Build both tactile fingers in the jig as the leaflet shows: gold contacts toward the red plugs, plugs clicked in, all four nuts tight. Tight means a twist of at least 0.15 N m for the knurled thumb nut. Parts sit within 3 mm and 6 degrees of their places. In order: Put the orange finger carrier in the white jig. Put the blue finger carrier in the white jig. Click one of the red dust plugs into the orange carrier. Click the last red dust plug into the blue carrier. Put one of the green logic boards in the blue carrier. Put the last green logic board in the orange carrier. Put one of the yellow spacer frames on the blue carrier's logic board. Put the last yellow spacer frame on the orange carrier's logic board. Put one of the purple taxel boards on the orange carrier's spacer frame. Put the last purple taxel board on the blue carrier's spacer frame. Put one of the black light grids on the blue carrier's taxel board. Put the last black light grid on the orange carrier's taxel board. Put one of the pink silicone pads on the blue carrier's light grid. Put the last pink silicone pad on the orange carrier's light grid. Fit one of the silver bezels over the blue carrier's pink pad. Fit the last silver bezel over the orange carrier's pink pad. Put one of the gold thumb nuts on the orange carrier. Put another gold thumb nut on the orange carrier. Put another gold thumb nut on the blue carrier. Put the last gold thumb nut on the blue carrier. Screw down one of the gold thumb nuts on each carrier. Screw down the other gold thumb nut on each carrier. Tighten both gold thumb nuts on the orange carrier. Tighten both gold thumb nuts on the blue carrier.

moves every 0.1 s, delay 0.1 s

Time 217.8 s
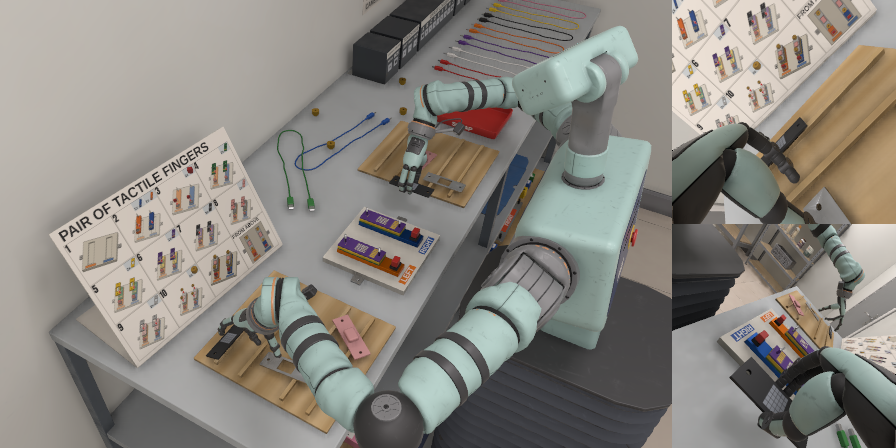C542 R543728532500600498450498413029t514519605i518561605m504561605e617695584 L463737427509599495586490450073t512511603i517465600m504387598e518683355

R470499463499500502500 Li500502499
R472499466 Li500502498
R479501474
R486503483
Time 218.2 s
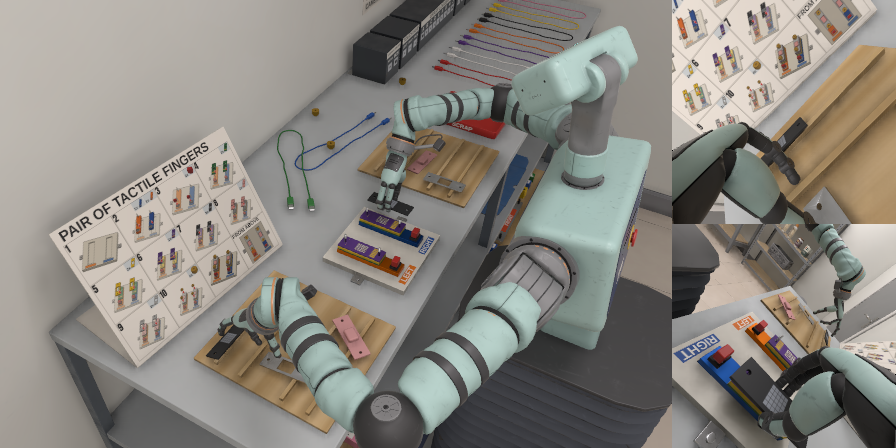C542 R530728518499600497450497413029t514519605i518561605m504561605e601698579 L463738427509599495586490450072t512511603i517467597m504387598e518683355

R494502492t500514496m500496499 Li499501499
Li499501498
R502499500
hold
